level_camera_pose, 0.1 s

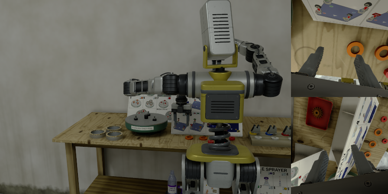R 437 231 1759, 0 100 1, 28 1 -96, 45. L 196 509 1581, 0 100 0, 95 0 -30, 60. Base. Camera 594, -1 21 98, 100 3 0
R609558690500600501528501404045 L549627645500600500595500470060 B500500500

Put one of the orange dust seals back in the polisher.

L556634641500600500596500471060
